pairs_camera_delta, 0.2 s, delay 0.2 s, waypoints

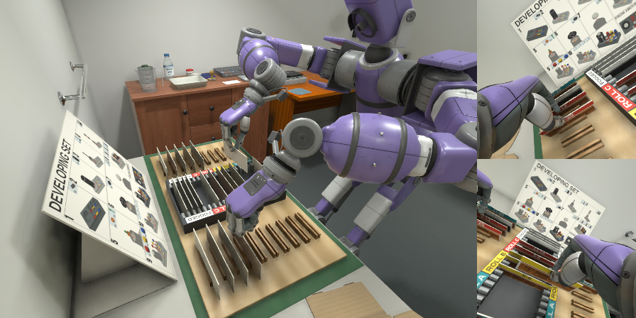R -12 -35 732, -4 89 45, -93 13 -34, 0, tips 15 41 124, 17 53 125, 7 45 63, -10 42 56. L 12 145 526, 0 85 52, 90 -23 38, 3, tips 15 -34 125, 16 -60 126, 7 -44 74, -10 -41 66. Base. Camera 1348, 0 -85 -52

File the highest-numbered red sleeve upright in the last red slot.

R: position x=+27 y=+18 z=-28 rotation rx=-1.0 ry=+0.6 rz=+0.9 thumb thumb_x=+1 thumb_y=+10 thumb_z=-3 index index_x=+1 index_y=-10 index_z=-4 middle middle_x=+0 middle_y=+0 middle_z=+0 ring ring_x=+0 ring_y=+0 ring_z=+0 | L: position x=+0 y=+0 z=+0 rotation rx=+0.1 ry=-0.2 rz=+0.1 grip=+1 thumb thumb_x=+0 thumb_y=+0 thumb_z=+0 index index_x=+0 index_y=+0 index_z=+0 middle middle_x=+0 middle_y=+0 middle_z=+0 ring ring_x=+0 ring_y=+0 ring_z=-1 | base forward=+1 left=-1 turn_left=+0.0
